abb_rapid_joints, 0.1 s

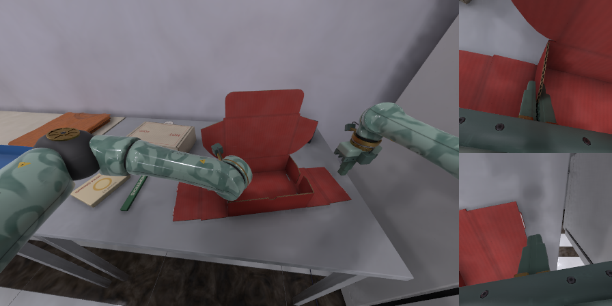R joints 91 55 -73 76 118 -113 50, 590 -408 39, 0 0 -100, 13 -99 0, 0. L joints 103 12 -103 107 82 -106 142, 550 16 35, 61 8 -79, 13 -99 0, 2. Torso joints 202. Base. Head 0 40. Camera 211 0 444, 77 0 -64, 0 -100 0
T_ROB_R: MoveAbsJ [90.5,54.7,-73.3,76.2,118.0,-113.4,50.0], vmax, fine, tool0;
T_ROB_R: g_MoveTo 0.0;
T_ROB_L: MoveAbsJ [103.3,12.3,-103.4,106.8,81.5,-106.4,141.6], vmax, fine, tool0;
T_ROB_L: g_MoveTo 2.2;
Set_torso [201.7];
Set_base [0.0,0.0,0.0];
Set_head [-0.1,40.2];

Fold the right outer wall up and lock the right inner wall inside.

T_ROB_R: MoveAbsJ [90.5,54.0,-73.2,75.1,117.8,-113.3,49.5], vmax, fine, tool0;
T_ROB_L: MoveAbsJ [102.1,12.6,-103.4,105.8,80.2,-104.4,139.6], vmax, fine, tool0;
T_ROB_L: g_MoveTo 0.0;
